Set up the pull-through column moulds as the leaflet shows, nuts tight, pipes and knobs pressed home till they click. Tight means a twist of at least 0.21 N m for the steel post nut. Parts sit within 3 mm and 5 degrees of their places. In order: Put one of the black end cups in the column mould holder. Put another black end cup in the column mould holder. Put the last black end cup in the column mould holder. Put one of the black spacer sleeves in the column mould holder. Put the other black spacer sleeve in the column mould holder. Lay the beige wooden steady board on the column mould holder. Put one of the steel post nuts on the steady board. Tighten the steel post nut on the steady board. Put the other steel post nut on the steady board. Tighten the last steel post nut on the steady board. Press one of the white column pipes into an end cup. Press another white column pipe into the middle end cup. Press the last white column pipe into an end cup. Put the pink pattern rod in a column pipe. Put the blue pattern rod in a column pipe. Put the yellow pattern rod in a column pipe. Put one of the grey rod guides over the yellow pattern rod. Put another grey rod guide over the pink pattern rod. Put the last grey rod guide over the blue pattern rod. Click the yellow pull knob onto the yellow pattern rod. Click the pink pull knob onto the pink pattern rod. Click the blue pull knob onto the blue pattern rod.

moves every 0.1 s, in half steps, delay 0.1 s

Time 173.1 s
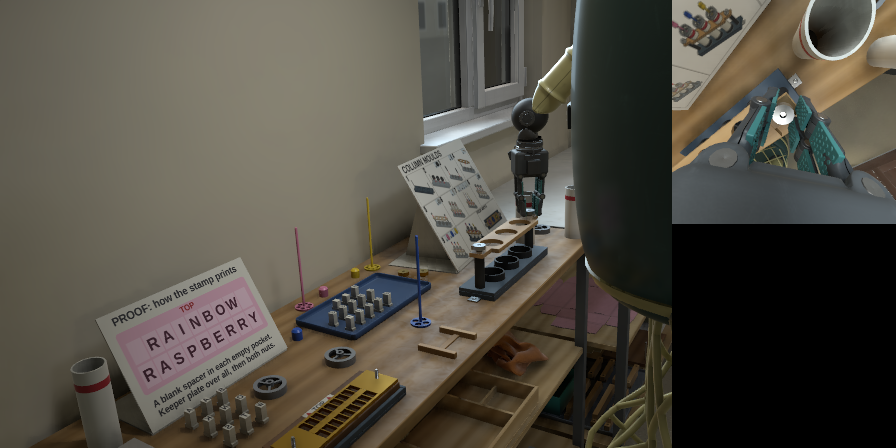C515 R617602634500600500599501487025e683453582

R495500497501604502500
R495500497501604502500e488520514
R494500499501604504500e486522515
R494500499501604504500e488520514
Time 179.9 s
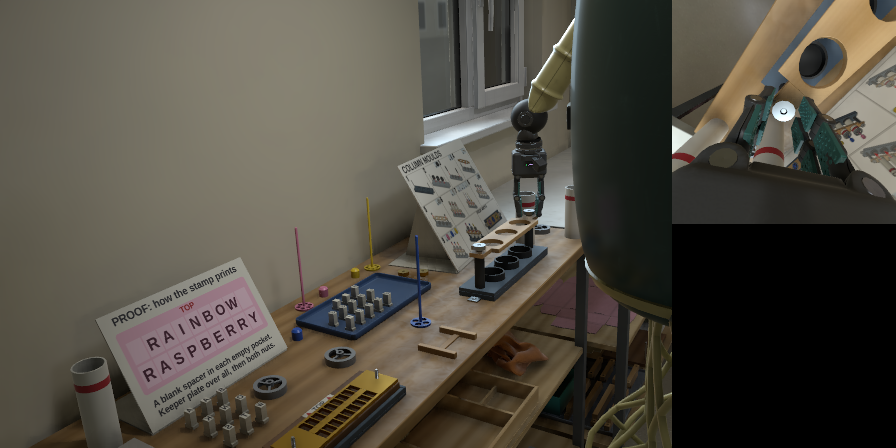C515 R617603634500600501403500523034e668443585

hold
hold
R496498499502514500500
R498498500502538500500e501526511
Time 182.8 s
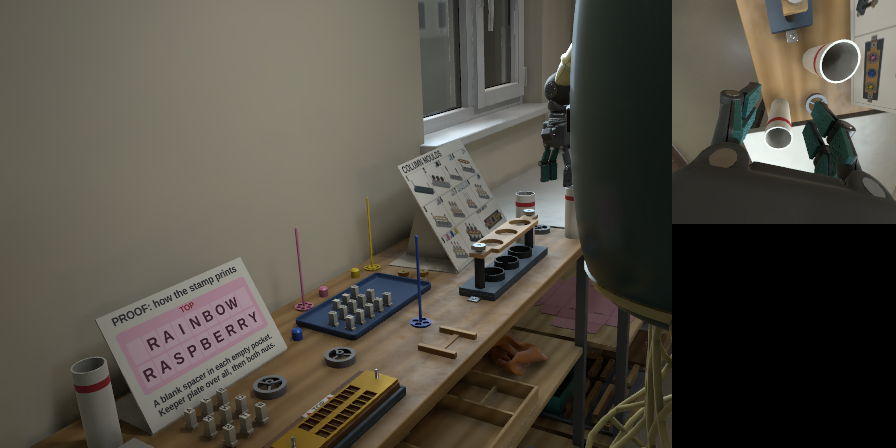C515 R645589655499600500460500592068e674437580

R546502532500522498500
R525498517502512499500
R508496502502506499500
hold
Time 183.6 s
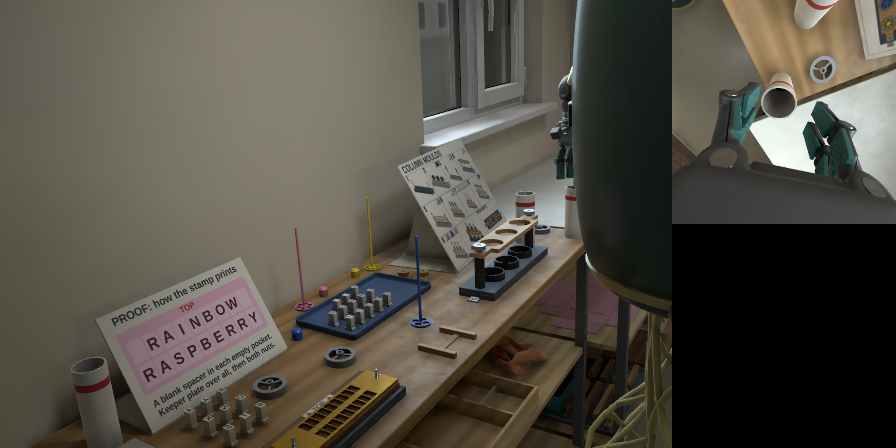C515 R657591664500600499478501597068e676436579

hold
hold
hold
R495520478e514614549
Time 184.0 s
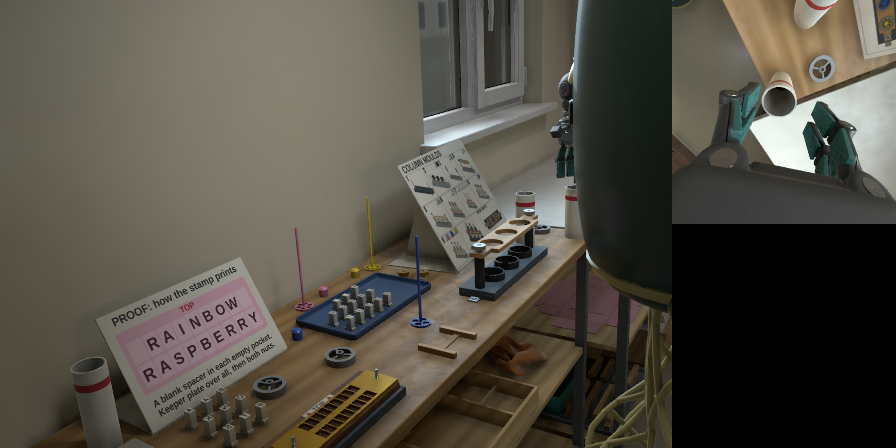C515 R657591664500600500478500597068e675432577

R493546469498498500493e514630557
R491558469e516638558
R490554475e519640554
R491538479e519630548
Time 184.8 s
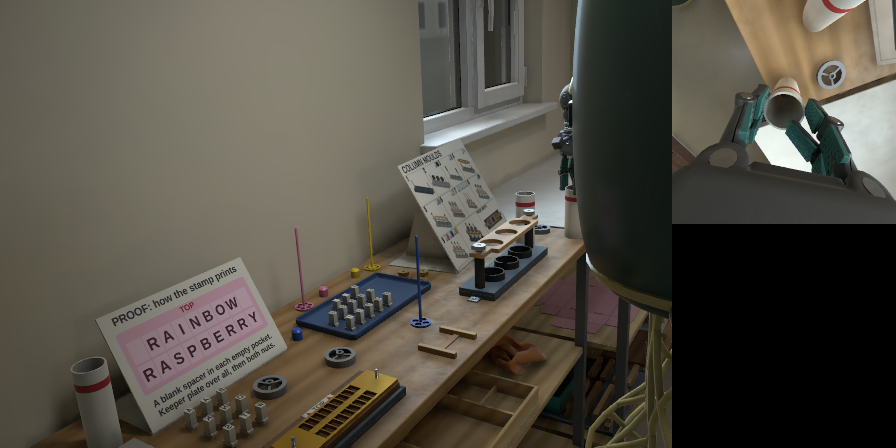C515 R656597660500600500477500597048e674439581

hold
hold
R502510507
R500498500
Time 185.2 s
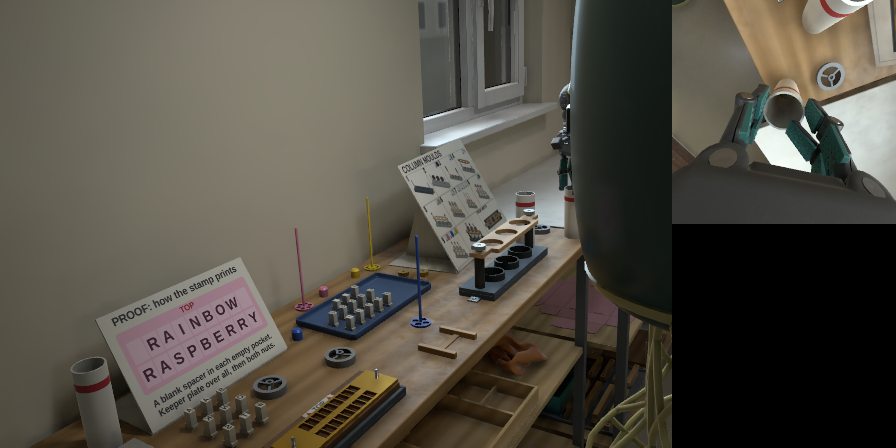C515 R656597660500600500477500597047e676446583

R504494507
R507498514
R505502512
R501500504
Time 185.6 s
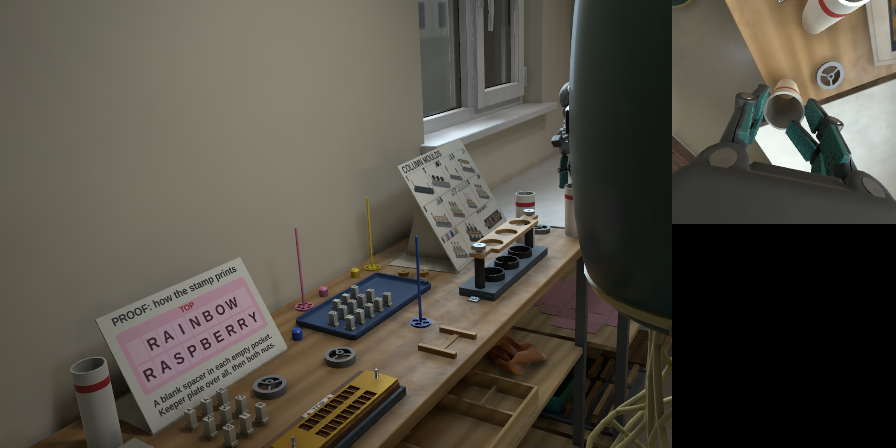C515 R656596660500600500477500597047e677447583

hold
hold
hold
hold
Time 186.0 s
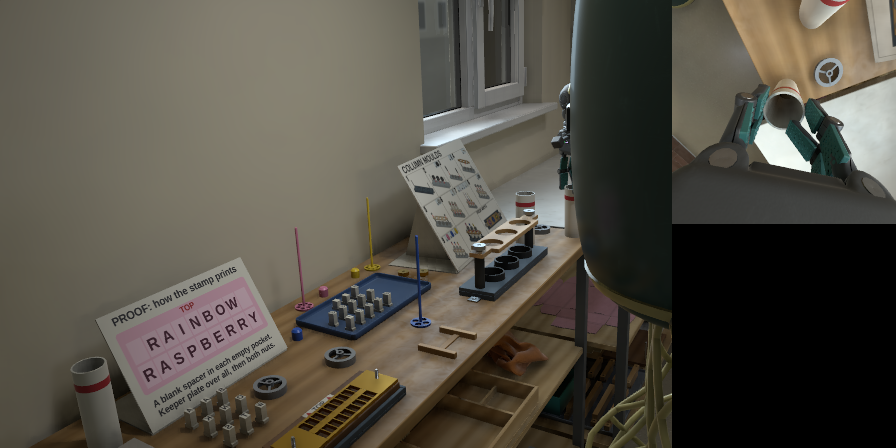C515 R657597663499600499477501597047e677446582

hold
hold
R495492488502500499510
R498494493502500499509
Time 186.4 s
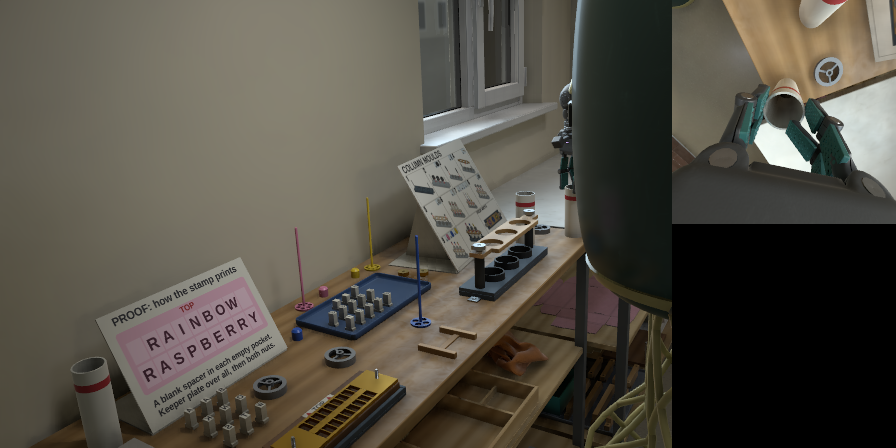C515 R657597663499600499477501597047e676440581

R502494499
R503494503
R501488502
R500484500e511582532
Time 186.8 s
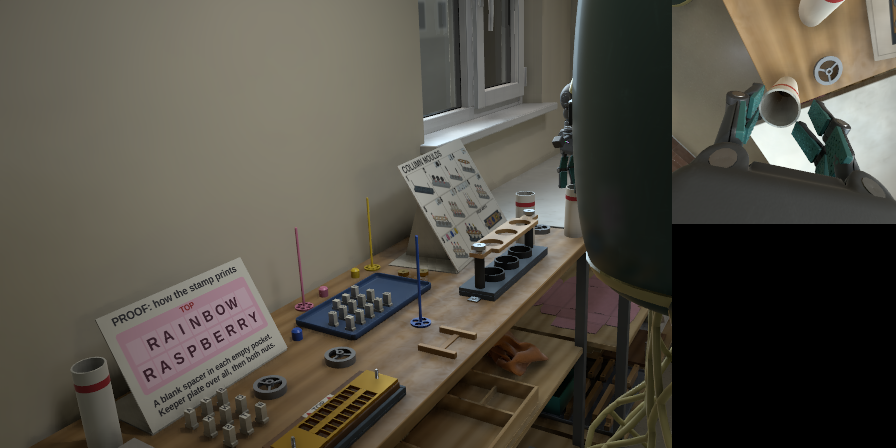C515 R657597663500600500477500597059e675438580

R498478500500500500503e509578531
R499476498500500500511e513580530
R499476498
R499480496
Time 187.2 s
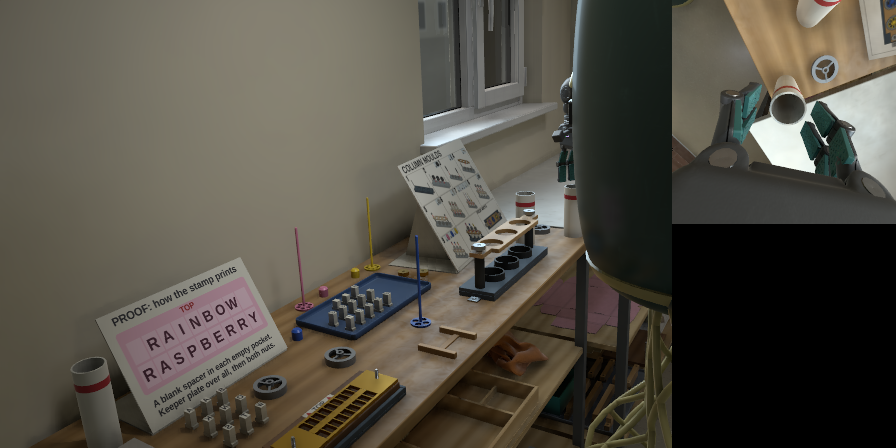C515 R657593664499600500477500597073e675435578

R499488496
hold
hold
hold
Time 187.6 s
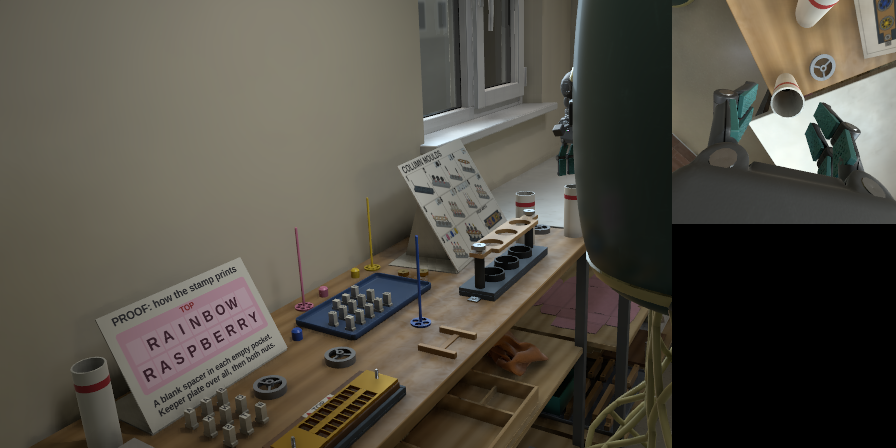C515 R658589664500600500477500597074e675433577

hold
hold
hold
R495508497500500498508
R494516499
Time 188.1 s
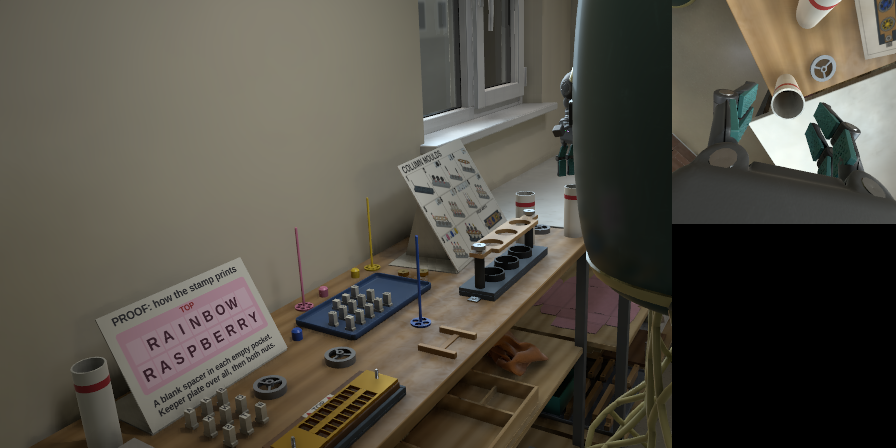C515 R658590664499600500477500597074e675433577

R496524499
R498528500
R500530500
R500528500500502500494
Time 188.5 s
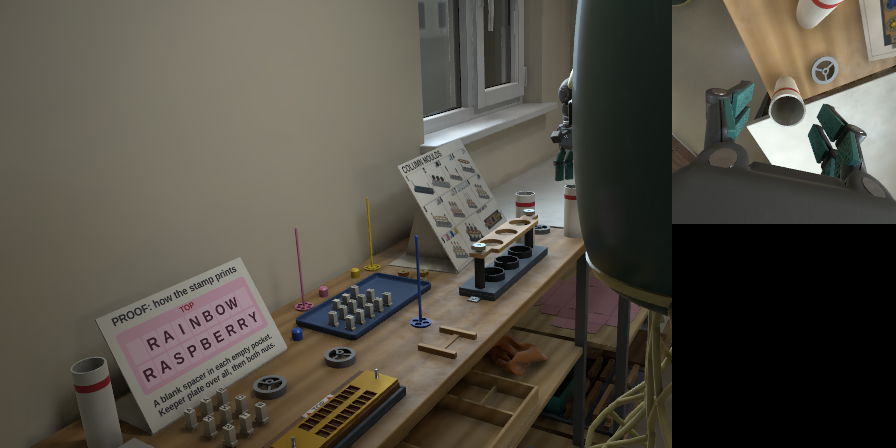C515 R657594664500600500477500597082e675437579

R500526500
R500520500500500500484
R500512500
R500506498502500499500e505596536
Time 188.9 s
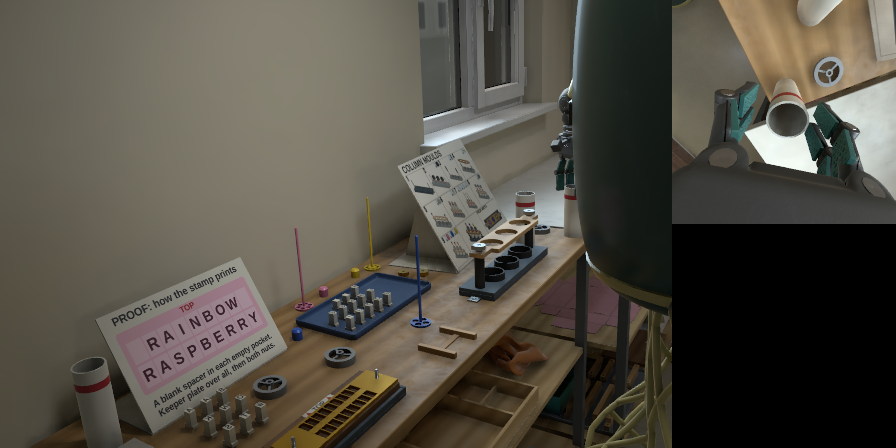C515 R657600664499600499477501597065e675441581

hold
hold
hold
R496500491498500500475
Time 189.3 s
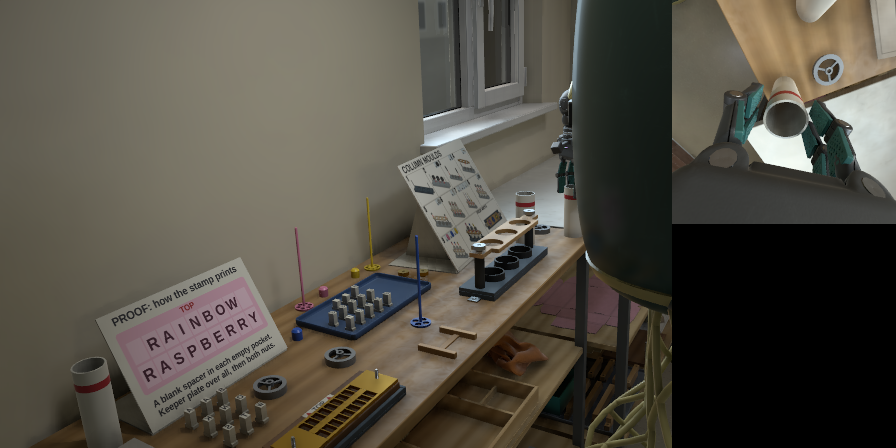C515 R657601665500600500477500597062e674441582

hold
hold
hold
hold
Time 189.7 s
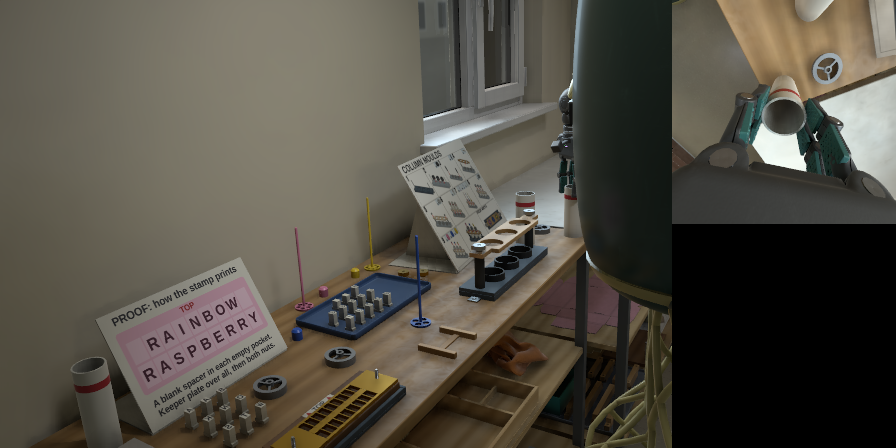C515 R657600665500600500478500597047e674441582

hold
R495480488
R491454485500498500500
R477440469500488500500e517546513
R461440449498476500500e515542512
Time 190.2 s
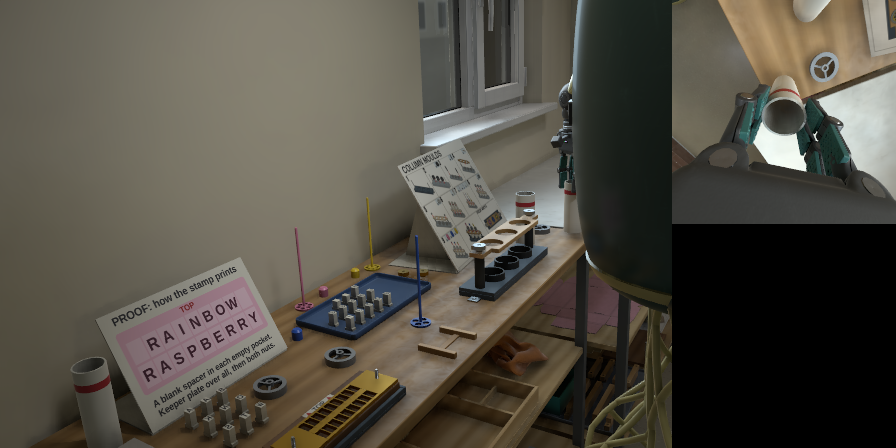C515 R657595666500600501477499597047e675437579

R452438438498468500500e520540511
R445438430496466499500e524542512
R445440430496466499500e528544513
R445442430496466499500e533550515
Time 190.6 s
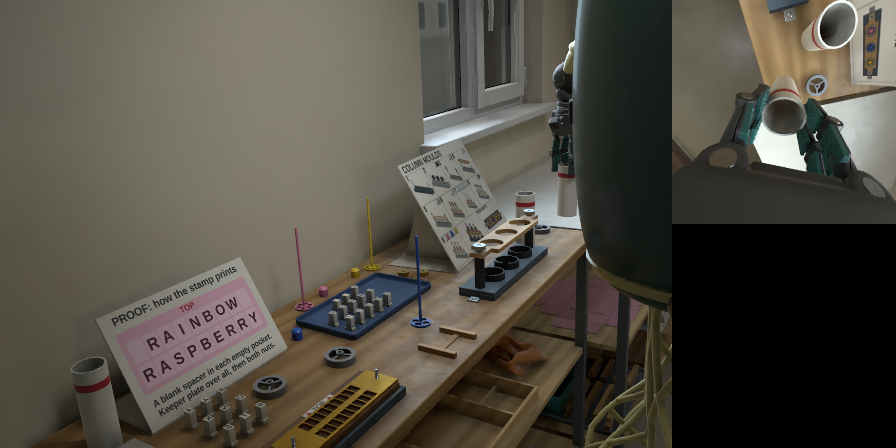C515 R649581657500600502458499591047e673423572

R446440435496466501500e537550516
R449442440498466501500e537552518
R448458444498464500500e534560527
R449476450498464500500e534570537
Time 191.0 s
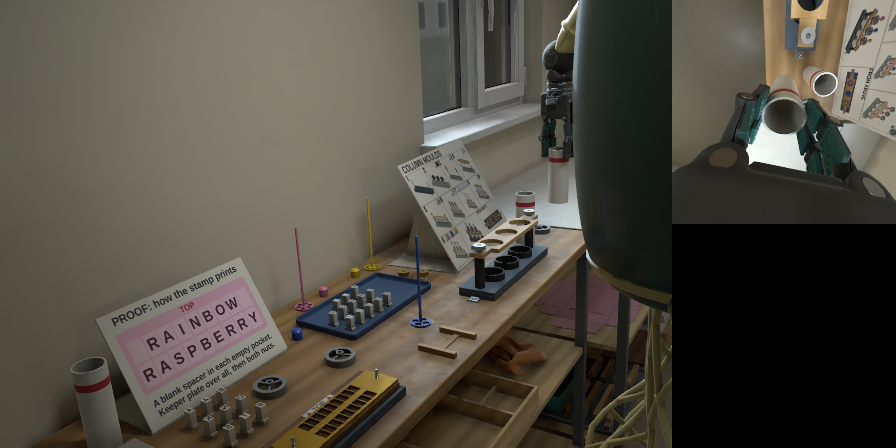C515 R638568644500600500436500577047e673412563

R448490454500464500500e532574543
R450500454500464500500e528574546
R450504454500464500500e524570545
R451506457500464500500e523564541
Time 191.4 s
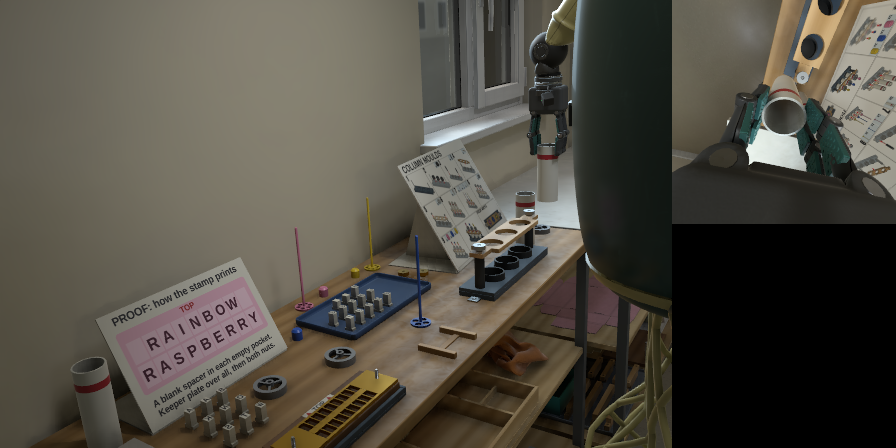C515 R627564632500600500417500556047e673410562

R451506459500464502500e522558536
R453508457498464501500e518552534
R453508457498464501500e515546531
R453510457498462501500e510538527
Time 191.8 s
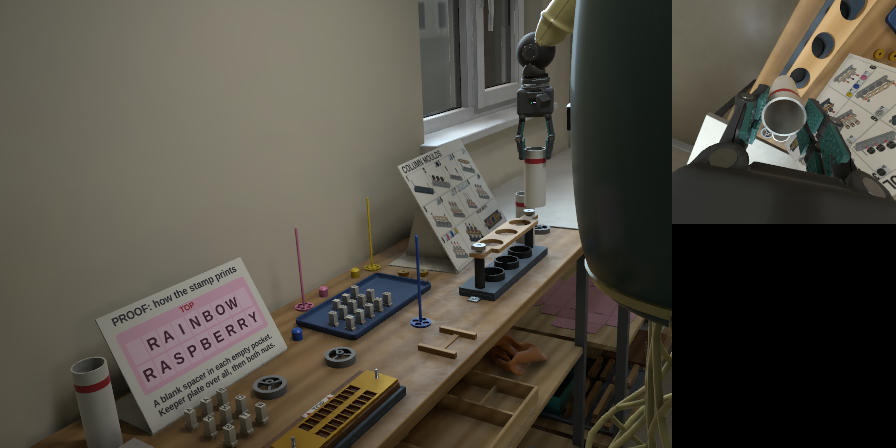C515 R616564620500600501405500532047e673413564

R453508459500464502500
R453508459500464500500
R453508457498464500500e494516515
R455508458498462501500e489508512
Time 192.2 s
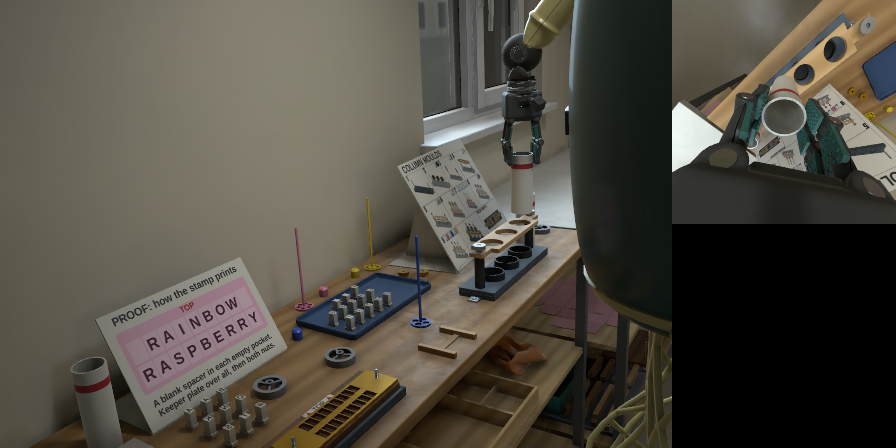C515 R604564608500600501400500504047e673417567

R451504450500462502500e489508512
R447496441500464500500e488508514
R446496437500464500500e486512515
R446496437500464500500e487516517
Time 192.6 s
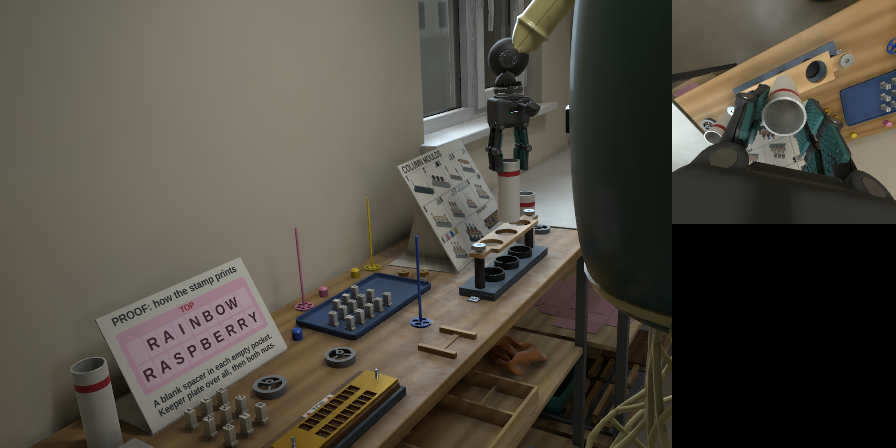C515 R594566599500600500403500477047e670418570

R449502442500466500500e488524522
R456508452500470500500e489528526
R470514465500478500500
R481516479500486502500
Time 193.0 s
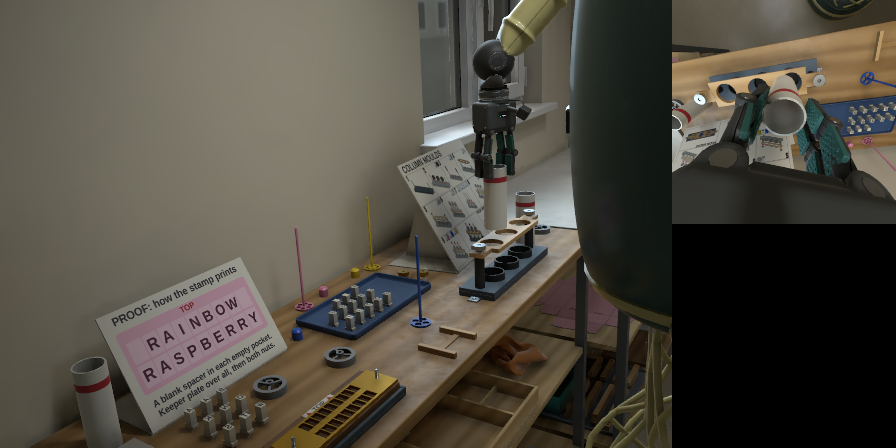C515 R584566588500600500412500453047e666421574

R490518491500492502500
R498514501
hold
R500502500
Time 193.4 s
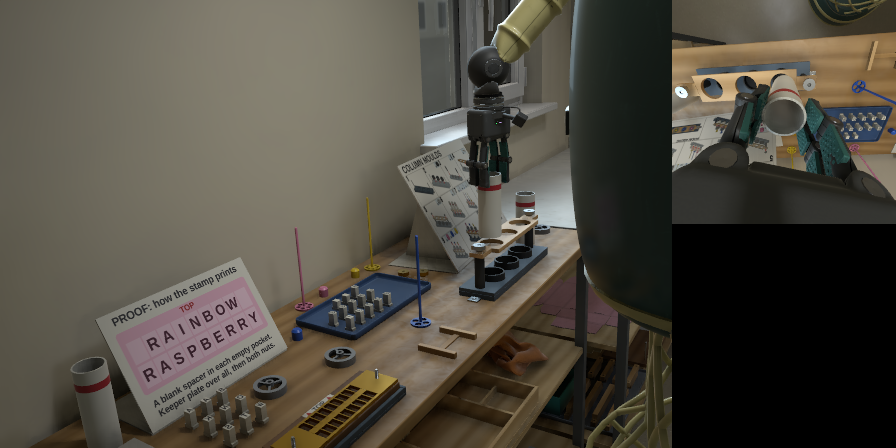C515 R581569585500600500415500447047e665426577

hold
R498496493
hold
hold
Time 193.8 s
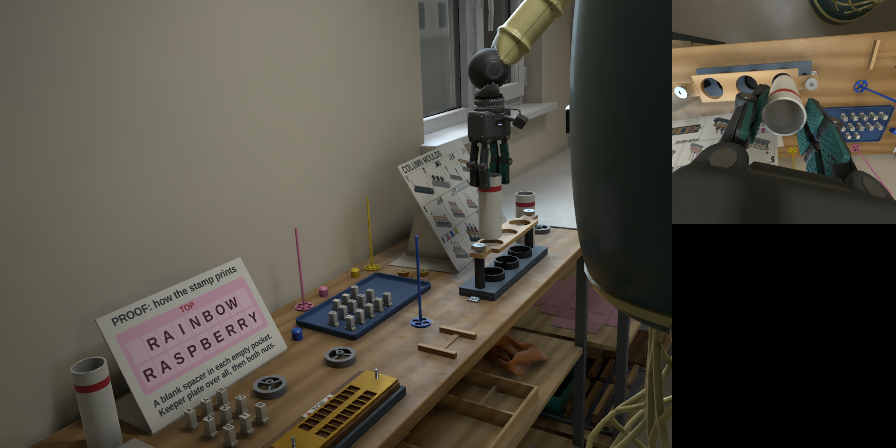C515 R581570585499600500415500447047e665426577

hold
hold
hold
hold
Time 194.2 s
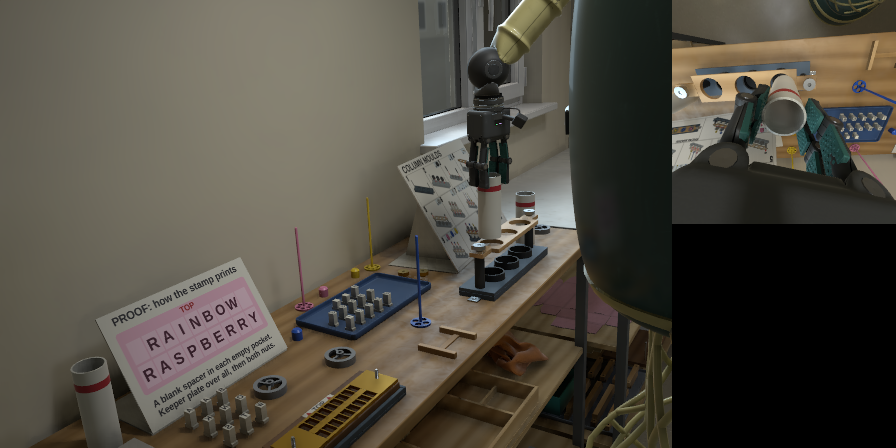C515 R581569584500600500415500447047e665426577

hold
hold
R499496496
hold
